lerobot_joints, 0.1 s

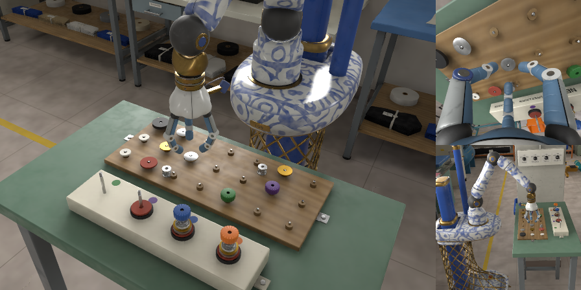R joints -20 24 -28 114 15 45 -54, 469 -26 944, 0 -1 -100, 79 62 0, 42, tips 0 -29 147, 25 14 147, -25 14 146. Torso joints 542. Base. Camera 1065 374 1498, -69 -38 -62, -50 87 2
{"j1.pos": -19.9, "j2.pos": 23.8, "j3.pos": -27.7, "j4.pos": 114.3, "j5.pos": 14.6, "j6.pos": 45.0, "j7.pos": -54.3, "grip.pos": 29, "thumb_x.pos": 0.0, "thumb_y.pos": -28.9, "thumb_z.pos": 146.8, "index_x.pos": 25.0, "index_y.pos": 14.1, "index_z.pos": 146.9, "middle_x.pos": -25.1, "middle_y.pos": 14.4, "middle_z.pos": 146.4, "t1.pos": 541.8, "forward.pos": 0.0, "left.pos": 0.0, "turn_left.pos": 0.0}

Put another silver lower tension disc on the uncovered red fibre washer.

{"j1.pos": -19.3, "j2.pos": 24.9, "j3.pos": -27.0, "j4.pos": 114.9, "j5.pos": 15.4, "j6.pos": 43.4, "j7.pos": -55.0, "grip.pos": 29, "thumb_x.pos": 0.0, "thumb_y.pos": -29.0, "thumb_z.pos": 146.8, "index_x.pos": 25.1, "index_y.pos": 14.1, "index_z.pos": 146.9, "middle_x.pos": -25.2, "middle_y.pos": 14.3, "middle_z.pos": 146.3, "t1.pos": 541.7, "forward.pos": 0.0, "left.pos": 0.0, "turn_left.pos": 0.0}
